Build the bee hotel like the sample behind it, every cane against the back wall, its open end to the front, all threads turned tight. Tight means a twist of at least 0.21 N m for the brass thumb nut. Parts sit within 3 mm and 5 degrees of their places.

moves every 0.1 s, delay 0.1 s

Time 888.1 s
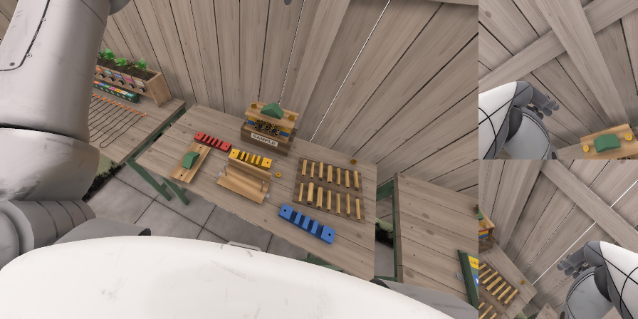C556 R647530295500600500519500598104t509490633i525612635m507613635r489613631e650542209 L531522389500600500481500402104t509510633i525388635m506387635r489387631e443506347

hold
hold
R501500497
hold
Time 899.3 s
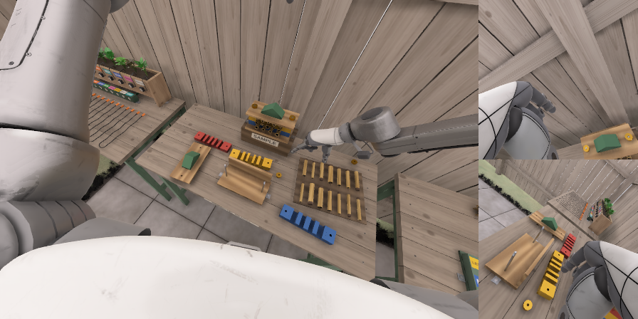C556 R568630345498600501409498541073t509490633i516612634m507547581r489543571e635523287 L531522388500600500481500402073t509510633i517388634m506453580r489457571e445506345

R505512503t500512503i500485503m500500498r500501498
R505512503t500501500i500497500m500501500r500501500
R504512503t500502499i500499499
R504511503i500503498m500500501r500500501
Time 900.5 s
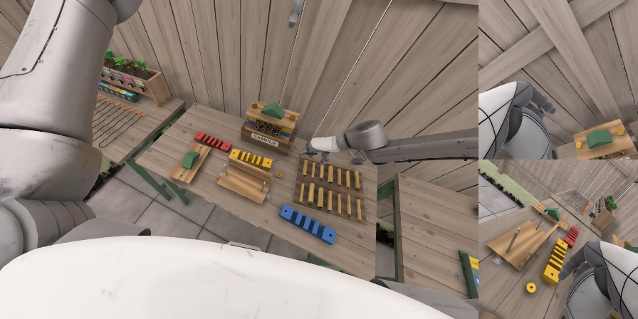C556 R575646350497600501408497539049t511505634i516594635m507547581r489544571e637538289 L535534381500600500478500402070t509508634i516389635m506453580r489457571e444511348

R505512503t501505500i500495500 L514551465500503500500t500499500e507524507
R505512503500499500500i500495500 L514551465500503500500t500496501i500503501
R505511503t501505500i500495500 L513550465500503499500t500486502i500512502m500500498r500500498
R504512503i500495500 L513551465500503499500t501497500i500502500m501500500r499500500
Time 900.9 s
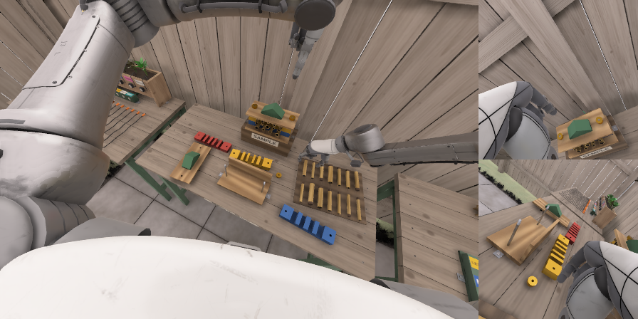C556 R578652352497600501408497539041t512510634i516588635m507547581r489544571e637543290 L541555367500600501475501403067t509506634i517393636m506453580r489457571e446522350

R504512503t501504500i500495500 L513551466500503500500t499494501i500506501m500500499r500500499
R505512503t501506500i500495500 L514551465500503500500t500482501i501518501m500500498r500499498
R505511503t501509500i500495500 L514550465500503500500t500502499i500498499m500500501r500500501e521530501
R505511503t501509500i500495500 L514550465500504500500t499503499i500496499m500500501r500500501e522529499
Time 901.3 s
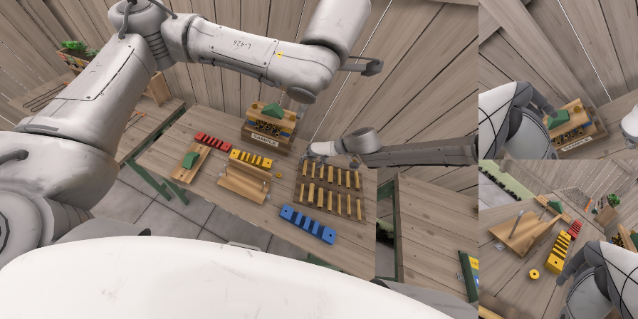C556 R580657353497600501408496538033t513515634i516582635m507547580r489544571e636548290 L547577353500600502470502404052t511496636i517403638m507453579r489456570e453534352

R504512503501499500500t500505500i501491499m500500499r500500499 L514551466500504500500t498496499i500503499m500500499r500500499
R505512503t500497500i500499500m500501500r500499500 L513551466500503499500t500504499i500496499m500500501r500500501
R505512503t500499500i500498500 L513550466500503499500t499501500i500499500m500500501r500500501
R505511503500500500500t500503500i499497500m500500501 L513550465500503500500t500488499i501511499m500500499r500500499e526533491
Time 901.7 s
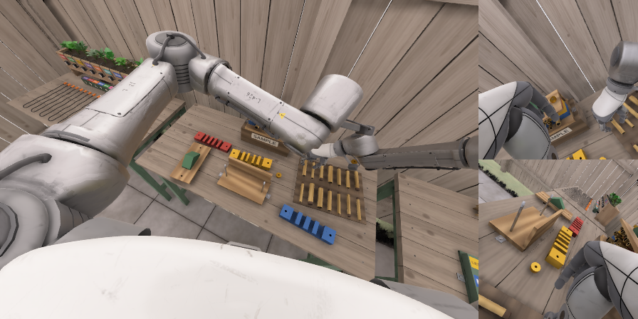C556 R582663355496600502407496537023t514522634i517575635m507547580r489544571e635553291 L554599339500600502466502406046t511492635i517407637m507453578r489456570e463548351

R504513503t501506500 L514551465500503500500t500501499i500500499m500500501r500500501e526532489
R504518503t501509500 L514551465500503499500e525533487
R503524502t501504500i500496500 L513551466500503499500t499507499i499492499r500500501
R500527500t501504500 L513551466500503499500
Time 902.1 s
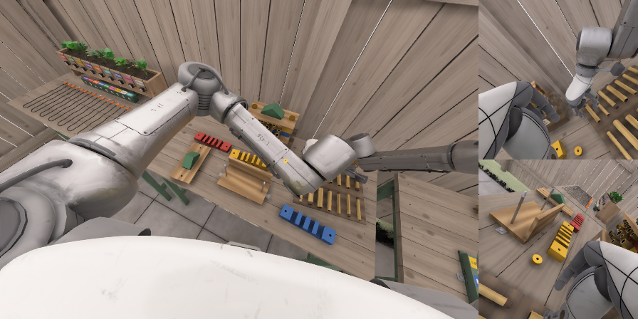C556 R585669357496600501407496537018t515526634i516573635m507547581r489543571e634559292 L560620325501600503462503408048t511493634i517405636m507453580r489457571e474561347

R499525499i500499500 L514550466500503499500t500499500e524534480
R499515499t501513497i502489497m500500498r500501498 L514550465501503499500t500497500i500503500e524531478
Rt500500501i500499500m500501500r500501500 L513550466501503500500t501486500i501514500m500500497r500500498e519541474
Rt499500500 L513551465500504500500t500498500i500502500m500499500r500500501e507561466
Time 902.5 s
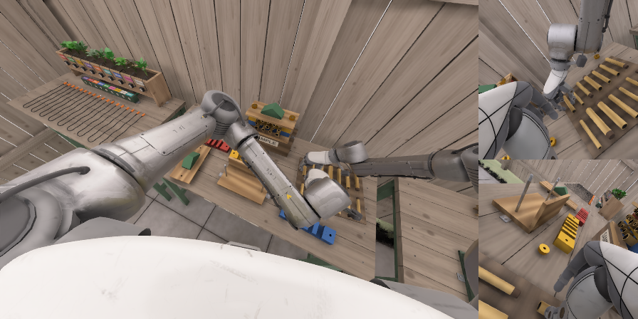C556 R585679357496600501407496537010t515531634i517569635m507547580r489543571e631568293 L566642311501600503458503409050t511495634i516403636m507453581r489456571e485576338

Rt500511497i501490497m500500499r500500499 L513551466500503499500t500493500i500506500m500500499r500500499e497574458
Rt500499500i499502500m500499500r500499501 L510550472500502499500t499504500i499495500m500500501r500500501e492570455
R498499499i499503501 L507549479500502499500e489559457
Rm500500501 L503540489m500500501e487543466
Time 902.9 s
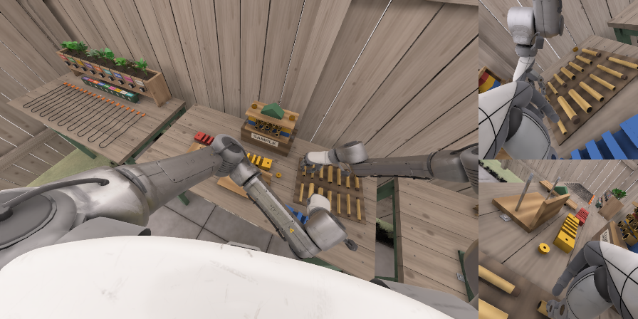C556 R585679357496600501407496537000t517539632i518561633m507547579r489544570e631568293 L572663298501600503454503411040t512488634i516410636m507453579r489456571e486602322

L500529496e488529476
L498515500e492515488
L498505501
hold
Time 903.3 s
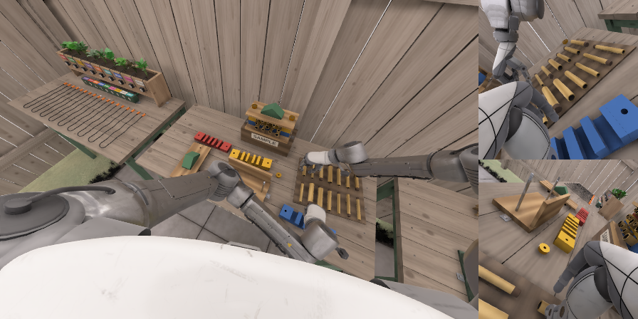C556 R585679357496600501407496537010t515532634i516569636m507547580r489543572e631568293 L573676295501600503453503412044t512491634i516407636m507453580r489456571e482616311

hold
hold
hold
L501504500e500504496
L502511501501500500500e499508491
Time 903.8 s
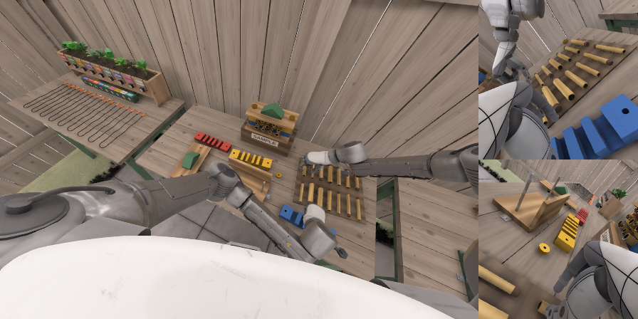C556 R585679357496600501407496537010t515532634i516569636m507547580r489543572e631568293 L573677295502600503453504412045t512491634i516407636m507453580r489456571e482616311

L502516500e496513486
L501517500e494515482
L500516499500500499500e493516482
L499514499e495510487
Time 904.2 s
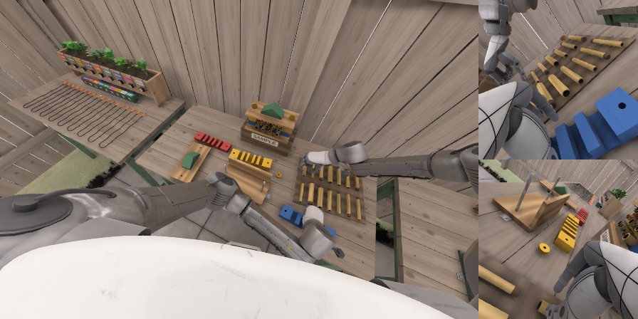C556 R585679357496600501407496537010t515532634i516569636m507547580r489543572e631568293 L574683296501600504453504412045t512491634i516407636m507453580r489456571e480621306

L498508499
hold
hold
Lt500501500
Lt500498500i500503500
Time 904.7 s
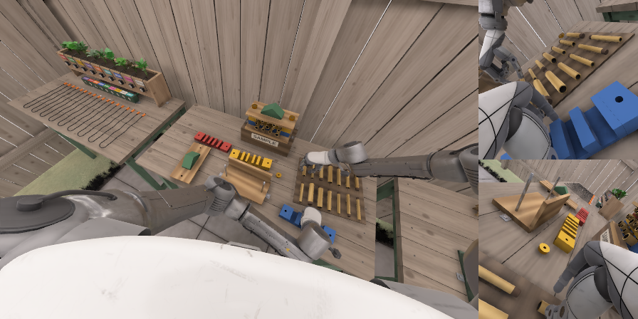C556 R585679357496600501407496537010t515532634i516569636m507547580r489543572e631568293 L574687295502600504453504412045t512491634i516407636m507453580r489456571e479624302

hold
Li500503500
Lt500498500i500504500
hold
Lt500498500i500504500
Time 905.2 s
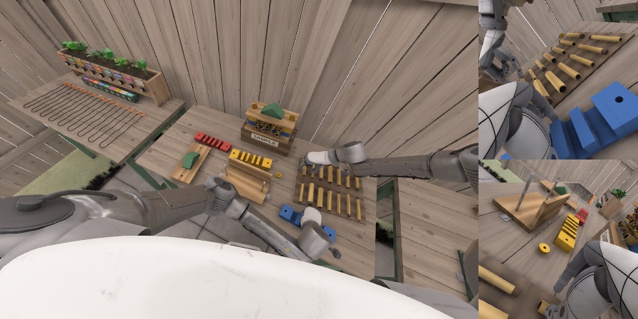C556 R585679357496600501407496537010t515532634i516569636m507547580r489543572e631568293 L574687295502600504453504412041t512489634i516411636m507453580r489456571e479624302

Li500505500
Lt499503500i500505500
Li500505500
Lt499502500i500502500
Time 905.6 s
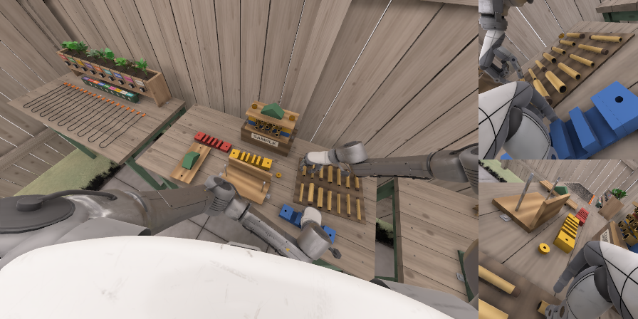C556 R585679357496600501407496537010t515532634i516569636m507547580r489543572e631568293 L574687295502600504453504412039t512490634i516416636m507453580r489456571e479624302

Lt500491499i501510498m500500498r500500499
Lt501480498i502519496m500500496r500500497
Lt501473496i503525493
Lt501474496i503524494m500500497r500500497
Lt502473496i503526494m500500497r500500497
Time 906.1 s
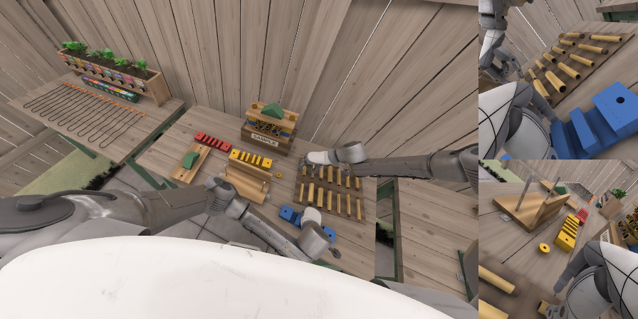C556 R585679357496600501407496537010t515532634i516569636m507547580r489543572e631568293 L574687295502600504453504412036t512488634i516420635m507453577r489456569e479624302

Lt502473496m500500497r500500497
Lt502473496m500500497r500500497
Lt501473496i503526493m500500497r500499497
L499497499t501473496m500500497r500499497
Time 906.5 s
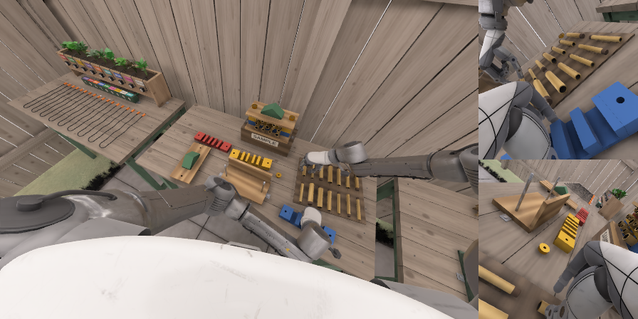C556 R585679357496600501407496537010t515532634i516569636m507547580r489543572e631568293 L574687295502600504453504412035t512488634i516420635m507453574r489456565e479624302

L499487499t501473496m500500497r500499497
L499474500t501473495m500500497
L498459500t501473495m500499497r500499498
L496449501t501473495e502489515
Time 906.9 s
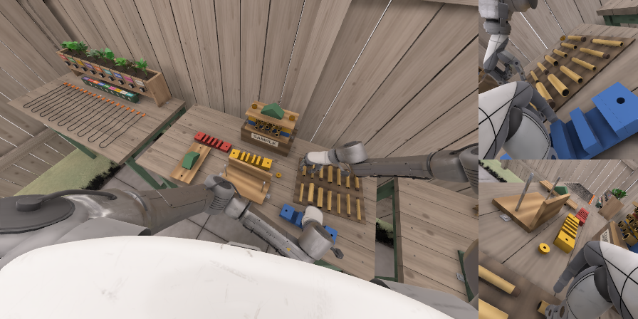C556 R585679357496600501407496537010t515532634i516569636m507547580r489543572e631568293 L574682295502600504453504412035t512488634i516420635m507453570r489455562e478623303

L489446506t501473496m500499499r500498499e499486522
L480449513t501473496e495476535
L469460520500499500500t501473496e486468546
L460470526t501473496e474471544
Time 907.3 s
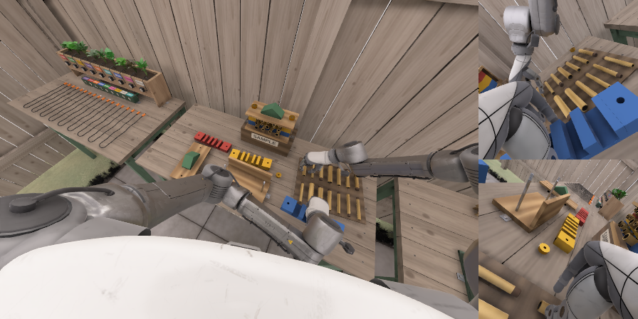C556 R585679357496600501407496537010t515532634i516569636m507547580r489543572e631568293 L570661298503600504453505412036t512488634i516420635m507452568r489453560e477617313

L455480530500498501500t501473496e462483533
L452486531t501473496e455489526
L452489531500498501500t501473496e451489522
L451489532t501473496e448487520
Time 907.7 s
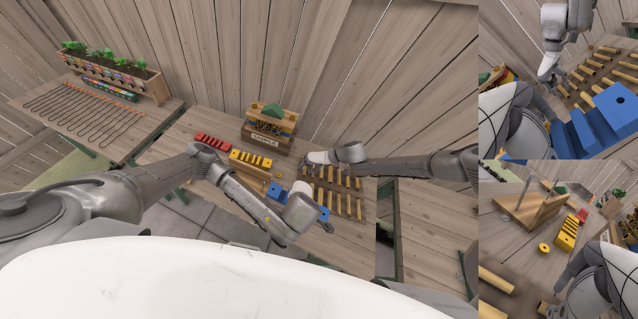C556 R585679357496600501407496537010t515532634i516569636m507547580r489543572e631568293 L553652310503600504455505411036t512488634i516420635m507452568r489453560e463609327

L452489532500498501500t501473496e447485518
L452489532t501473496e446483515
L453488532t501473496e445480512
L452489532500499500500t501473496e443484504
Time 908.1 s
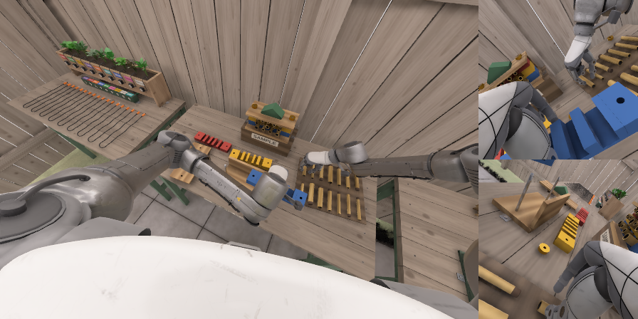C556 R585679357496600501407496537010t515532634i516569636m507547580r489543572e631568293 L534647323502600504457504410036t512488634i516420635m507452568r489453560e441603335

L452489531500498500500t501473496
L453491530t501473496
L458501528t501473496
L464514524500499500500t501473496e459488491
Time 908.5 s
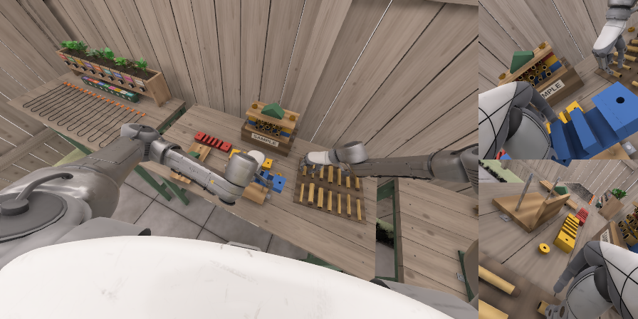C556 R586679357496600501407496537010t515532634i516569636m507547580r489543572e632568292 L515643337502600503458504409036t512488634i516420635m507452568r489453560e417596335

L477523514t501473496e476498490
L491524505t501473496e492505492
L498516500t501473496
L500505499t501473496
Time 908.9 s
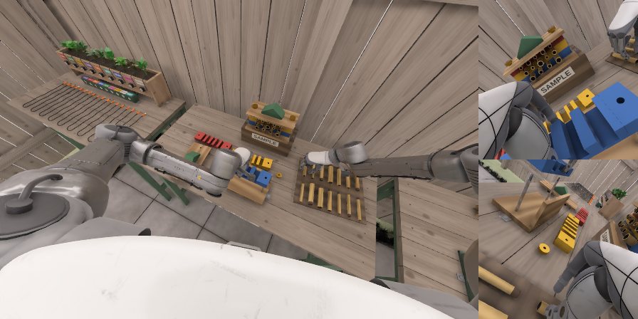C556 R586679357496600501407496537010t515532634i516569636m507547580r489543572e632568292 L505651344502600503459504409036t512488634i516420635m507452568r489453560e406595331

Lt501473496
Lt501473496
Lt501473496
Lt501473496
L500499499t501473496
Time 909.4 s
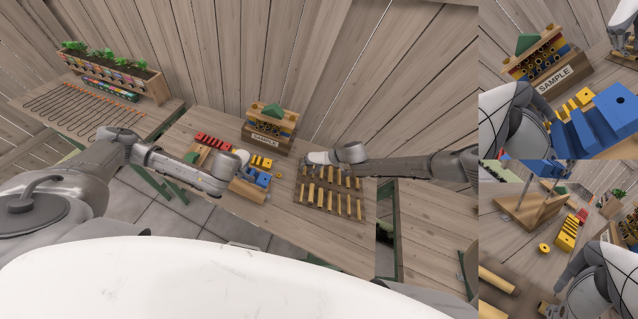C556 R586679357496600501407496537010t515532634i516569636m507547580r489543572e632568292 L505653344502600503459504409036t512488634i516420635m507452568r489453560e405596331

Lt501473496
Lt501473496
Lt501473496
Lt501473496
Lt501473496
L500500500t501473496
L500502500500499500500t501473496
L500503500t500473496
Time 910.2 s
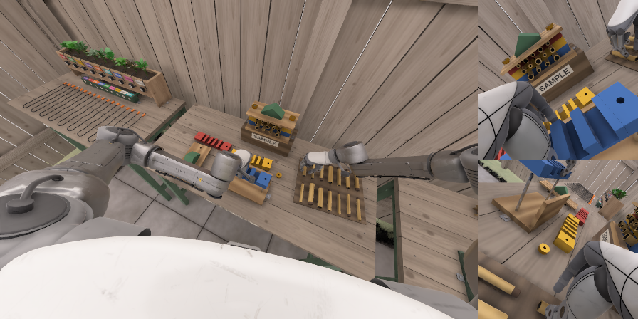C556 R586679357496600501407496537010t515532634i516569636m507547580r489543572e632568293 L505653344502600503459504409036t512488634i516420635m507452568r489453560e406596331

L500504500t500473496
L500505500t500473496
L499505499t500473496
L499505499t500473496
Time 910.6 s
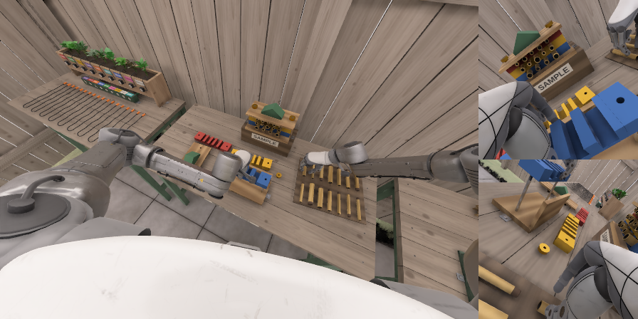C556 R586679357496600501407496537010t515532634i516569636m507547580r489543572e632568292 L506655344502600503460504409036t512488634i516420635m507452568r489453560e406597330

L499504499t500473496
L500504499t500473496
L500504499t500473496
L499505499t500473496
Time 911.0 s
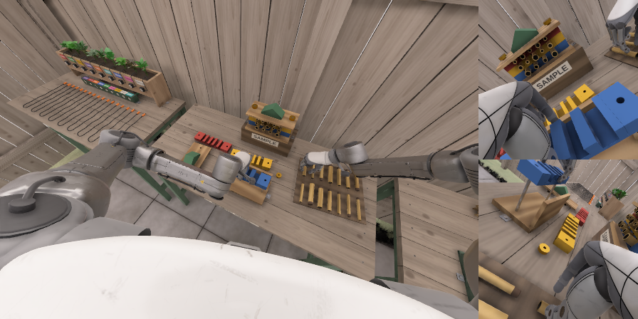C556 R586679357496600501407496537010t515532634i516569636m507547580r489543572e632568293 L506658344502600503460504409036t512488634i516420635m507452568r489453560e406598329

L499505499t500473496
L499504499t500473496
Lt500473496
Lt500473496
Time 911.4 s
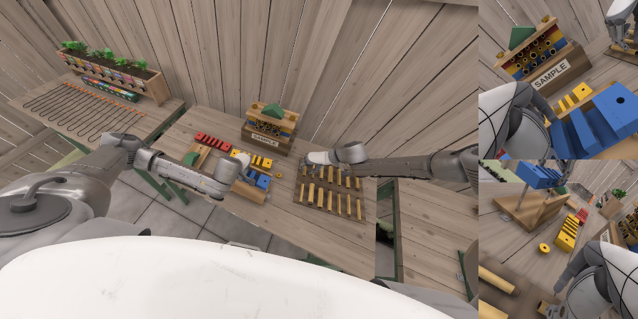C556 R586679357496600501407496537010t515532634i516569636m507547580r489543572e632568293 L506660344502600503460504409036t512488634i516420635m507452568r489453560e406600329

Lt500473496
Lt500473496
L499503499t500473496
L499510499500501499500t500473496e500501499
L499518499t500473496e500505497
L499523499t500473496e502509495
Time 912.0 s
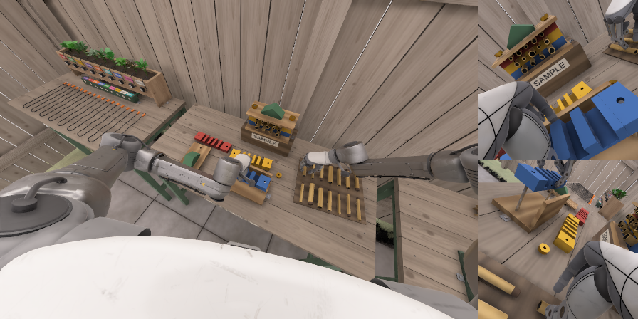C556 R586679357496600501407496537010t515532634i516569636m507547580r489543572e632568293 L506662344503600503459504409036t512488634i516420635m507452568r489453560e406600328

L499526499t500473496e503511493
L499526499t500473496
L499526498t500473496
L499525498t500473496
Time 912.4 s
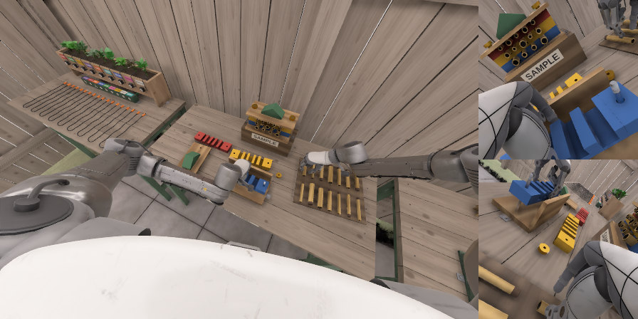C556 R586679357496600501407496537010t515532634i516569636m507547580r489543572e632568292 L506673344503600503459504409036t512488634i516420635m507452568r489453560e407604325

L499521499t500473496
L499514500t500473496
L499507499t500473496e503501501
L499502499t500473496
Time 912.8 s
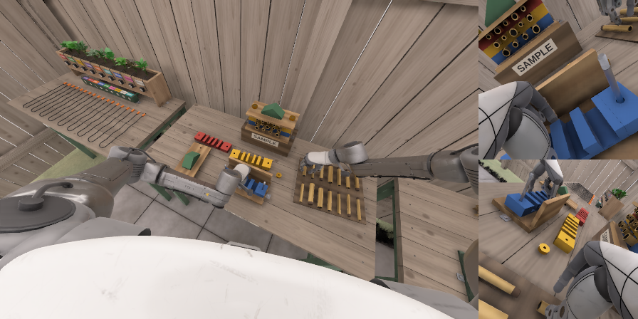C556 R586679357496600501407496537010t515532634i516569636m507547580r489543572e632568293 L506682344503600503459504409036t512488634i516420635m507452568r489453560e408609322

Lt500473496
Lt500473496
Lt500473496
Lt500486499i502513498
Lt500499500i500501500
Lt500501500i500499500
hold
Lt500501500i500499500
L500500499
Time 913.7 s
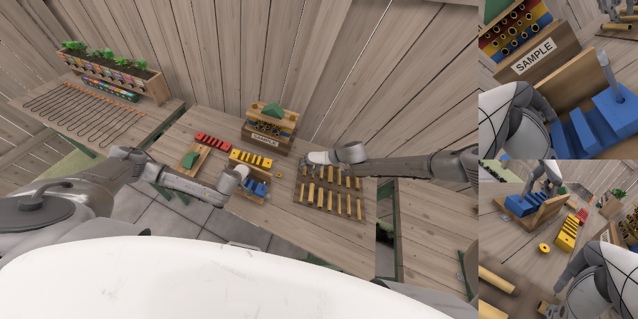C556 R586679357496600501407496537010t515532634i516569636m507547580r489543572e632568293 L506683344503600503459504409039t512490634i516418635m507452568r489453560e408608322

Lt499504500i500495500m500500501
Li500491500m500501506r500502505
Lt500502500i500492500
Lt500499500m500500506r500501506
Lt500497500i500499500m500500506r500501506
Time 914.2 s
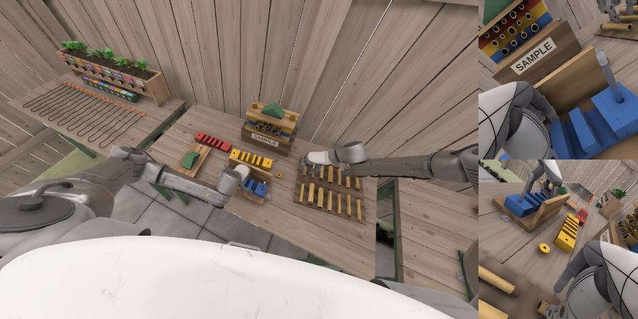C556 R586679357496600501407496537010t515532634i516569636m507547580r489543572e632568293 L506683344503600503459504409046t511494634i516410636m507453572r489455564e408609322

Lt500497500m500500506r500501505
Lt500497500r500502504
Lr500501502
Lt500498500m500500501
